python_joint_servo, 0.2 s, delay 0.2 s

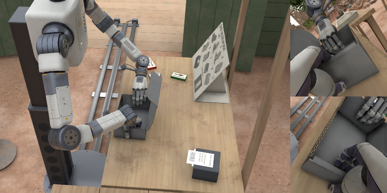R joints 9 40 -52 103 52 -53 -42, 331 -122 820, -2 -12 -99, 14 98 -12, 40, tips 15 19 124, 21 73 125, 4 75 125, -12 75 122, -28 77 109. L joints 12 40 -53 85 115 -48 -103, 347 91 836, -2 -45 -89, 3 89 -45, 15, tips 16 -33 123, 21 -62 126, 4 -63 125, -13 -66 121, -28 -69 109. Torso joints 880. Base. Camera 485 -1335 2134, -5 75 -66, 100 6 0
right.servo_j([0.151, 0.690, -0.901, 1.798, 0.903, -0.931, -0.734])
right.gripper.move(0.040)
right.move_thumb(0.015, 0.019, 0.124)
right.move_index(0.021, 0.073, 0.125)
right.move_middle(0.004, 0.075, 0.125)
right.move_ring(-0.012, 0.075, 0.122)
right.move_little(-0.028, 0.077, 0.109)
left.servo_j([0.217, 0.702, -0.928, 1.476, 2.015, -0.844, -1.795])
left.gripper.move(0.015)
left.move_thumb(0.016, -0.033, 0.123)
left.move_index(0.021, -0.062, 0.126)
left.move_middle(0.004, -0.063, 0.125)
left.move_ring(-0.013, -0.066, 0.121)
left.move_little(-0.028, -0.069, 0.109)
torso.move(0.880)
base.move(0.000, 0.000, 0.000)

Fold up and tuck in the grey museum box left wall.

right.servo_j([0.146, 0.674, -0.918, 1.767, 0.847, -0.937, -0.718])
right.move_index(0.021, 0.074, 0.125)
right.move_little(-0.027, 0.077, 0.109)
left.servo_j([0.211, 0.707, -0.913, 1.470, 2.033, -0.861, -1.817])
left.gripper.move(0.000)
left.move_thumb(0.018, -0.057, 0.113)
left.move_index(0.020, -0.045, 0.120)
left.move_middle(0.004, -0.056, 0.122)
left.move_ring(-0.012, -0.064, 0.121)
left.move_little(-0.027, -0.067, 0.109)
